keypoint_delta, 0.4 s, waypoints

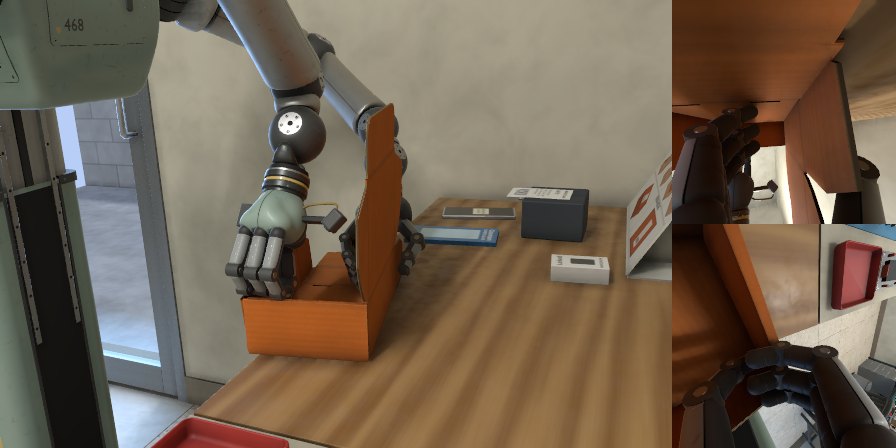R -111 309 718, -23 83 -51, -37 -56 -74, 0, tips 0 -38 141, 23 -21 111, 0 -23 107, -23 -16 112. L 54 335 907, -10 54 -83, 97 -13 -20, 52, tips 0 34 144, 23 -38 148, 0 -36 146, -23 -36 146. Base. Camera 1135, -1 28 96, 100 5 0

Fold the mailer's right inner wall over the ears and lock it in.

R498489511494499501494499501t500499501i500502502m500504507r500497501 L499511504507502502498505505t500500500i500495501m500500500r500500500 B500500500
